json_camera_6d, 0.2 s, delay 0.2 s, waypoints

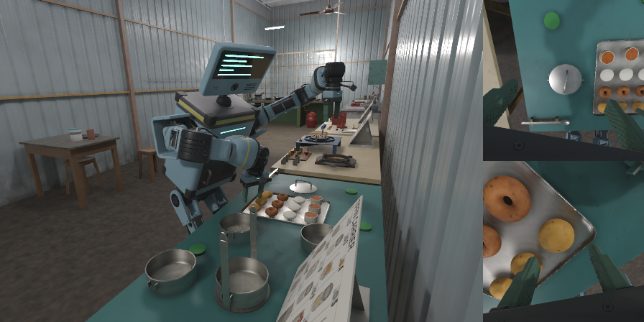R 47 155 1132, -8 89 45, -87 16 -47, 62. L 416 -200 1224, 3 96 28, -65 23 -72, 110. Base. Camera 534, -3 -96 -28
{"right": {"position": [0.047, 0.155, 1.132], "rotation": [0.488, 0.425, -0.762, -0.869, 0.159, -0.468], "gripper": 0.062}, "left": {"position": [0.416, -0.200, 1.224], "rotation": [0.759, 0.158, -0.631, -0.650, 0.234, -0.723], "gripper": 0.110}, "base": [0.000, 0.000, 0.000]}

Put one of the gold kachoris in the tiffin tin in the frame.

{"right": {"position": [0.049, 0.157, 1.131], "rotation": [0.488, 0.425, -0.763, -0.870, 0.159, -0.467], "gripper": 0.062}, "left": {"position": [0.416, -0.200, 1.224], "rotation": [0.760, 0.160, -0.630, -0.649, 0.231, -0.725], "gripper": 0.110}, "base": [0.000, 0.000, 0.000]}
